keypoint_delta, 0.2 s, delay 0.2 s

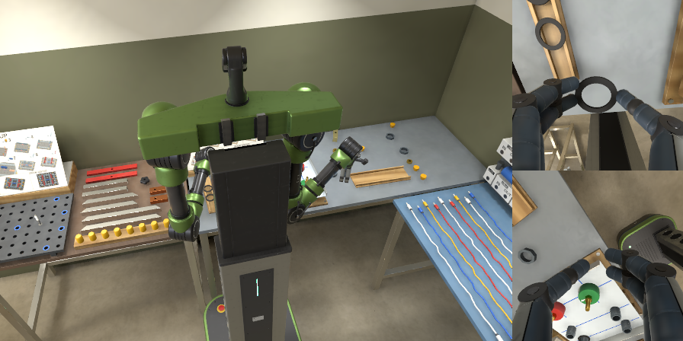R 380 1222 1267, 0 100 0, -26 0 -97, 18, tips 0 -18 145, 12 17 147, -12 17 146. L -165 1310 1269, -1 100 0, 100 1 3, 43, tips 0 30 145, 12 -29 146, -12 -30 147. Base. Camera 1423, -1 68 73, 100 2 0

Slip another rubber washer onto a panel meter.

R500500500502500505499500496t500500500i500501500m500500500 L631499508481499476520500521t500496499i500503500m500504499 B500500500
